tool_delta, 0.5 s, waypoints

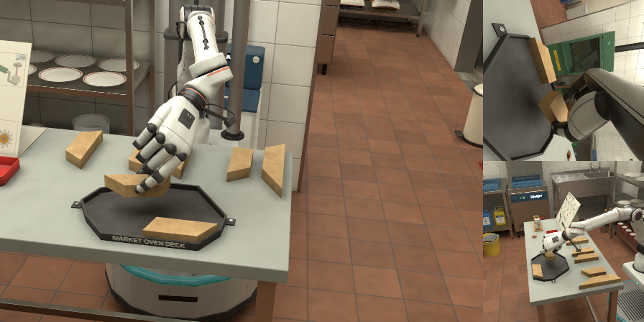R -174 643 1133, -64 76 -12, 11 -6 -99, 30, tips 22 32 176, 22 102 178, 9 64 89, -15 61 80, -31 59 72. Base. Camera 730, 3 46 89, 100 -7 0

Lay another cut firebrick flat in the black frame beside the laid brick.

R488535523513496518484t501524494i503475494m500500500r500500500l501499501 B500500500
